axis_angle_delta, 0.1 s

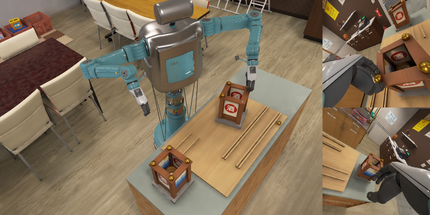R 400 -360 1155, 0 1 -100, 100 0 0, 35, tips 15 22 124, 24 72 125, 7 71 125. L 449 296 1053, -1 0 -100, -89 45 1, 27, tips 15 -27 124, 23 -70 125, 6 -68 125. Base. Camera 1278 -567 2101, -65 22 -73, 42 90 -10

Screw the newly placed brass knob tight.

right position: 0.0 0.0 0.0; gripper: 3.5; thumb: 0.0 0.0 0.0; index: -0.1 0.0 0.0; middle: 0.0 0.0 0.0
left position: 0.1 0.0 0.1; rotation: 0.00 -0.03 1.00 18.0; gripper: 2.2; thumb: 0.0 -0.2 0.1; index: 0.1 0.2 0.1; middle: 0.0 0.2 0.0
base: 0.0 0.0 0.0
